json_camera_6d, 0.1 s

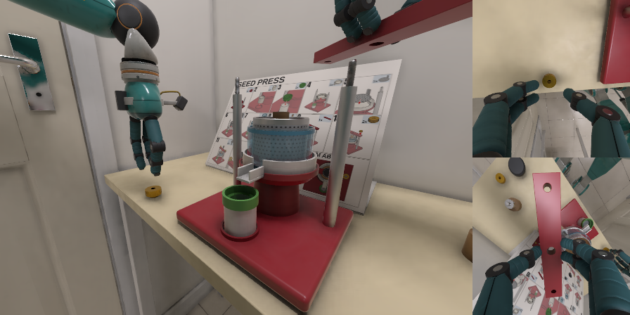R 161 -149 203, -7 97 24, -98 -2 -19, 26, tips 0 -22 144, 12 21 146, -12 21 146. L -167 12 355, -1 97 25, 65 19 -74, 37, tips 0 28 145, 12 -27 146, -12 -27 146. Base. Head 34 15. Camera 174, 0 -97 -26
{"right": {"position": [0.161, -0.149, 0.203], "rotation": [0.176, 0.244, -0.954, -0.982, -0.025, -0.188], "gripper": 0.026, "thumb": [0.000, -0.022, 0.144], "index": [0.012, 0.021, 0.146], "middle": [-0.012, 0.021, 0.146]}, "left": {"position": [-0.167, 0.012, 0.355], "rotation": [0.764, -0.155, 0.627, 0.646, 0.193, -0.739], "gripper": 0.037, "thumb": [0.000, 0.028, 0.145], "index": [0.012, -0.027, 0.146], "middle": [-0.012, -0.027, 0.146]}, "base": [0.000, 0.000, 0.000], "head": [0.600, 0.262]}

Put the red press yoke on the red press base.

{"right": {"position": [0.115, -0.155, 0.217], "rotation": [0.472, 0.220, -0.854, -0.879, 0.043, -0.475], "gripper": 0.012, "thumb": [0.000, -0.004, 0.138], "index": [0.012, 0.007, 0.141], "middle": [-0.012, 0.008, 0.141]}, "left": {"position": [-0.167, 0.013, 0.355], "rotation": [0.763, -0.155, 0.627, 0.646, 0.192, -0.739], "gripper": 0.037, "thumb": [0.000, 0.027, 0.145], "index": [0.012, -0.027, 0.146], "middle": [-0.012, -0.026, 0.146]}, "base": [0.000, 0.000, 0.000], "head": [0.597, 0.261]}
